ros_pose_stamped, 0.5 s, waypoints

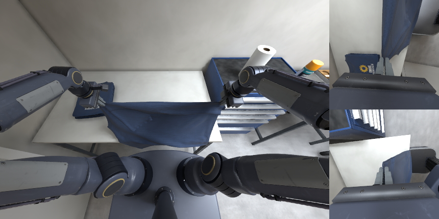R 383 -302 1122, 23 0 -97, -97 0 -23, 3. L 379 326 1121, 23 0 -97, -97 0 -23, 4. Base. Head 0 57. Camera 41 0 1588, 54 0 -84, 0 -100 0
right_pose: {position: {x: 0.3829, y: -0.3020, z: 1.1218}, orientation: {x: -0.702, y: 0.702, z: -0.082, w: 0.082}}
right_gripper: {position: 0.0035}
left_pose: {position: {x: 0.3792, y: 0.3265, z: 1.1209}, orientation: {x: -0.703, y: 0.702, z: -0.081, w: 0.080}}
left_gripper: {position: 0.0037}
base: {forward: 0.0000, left: 0.0000, turn_left: 0.000}
head: {pan: 0.000, tilt: 0.999}

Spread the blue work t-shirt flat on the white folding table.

right_pose: {position: {x: 0.4608, y: -0.3027, z: 1.1155}, orientation: {x: -0.701, y: 0.704, z: -0.080, w: 0.080}}
right_gripper: {position: 0.0010}
left_pose: {position: {x: 0.4582, y: 0.3265, z: 1.1161}, orientation: {x: -0.702, y: 0.703, z: -0.079, w: 0.081}}
left_gripper: {position: 0.0000}
base: {forward: -0.0002, left: -0.0007, turn_left: -0.001}
head: {pan: -0.003, tilt: 0.993}
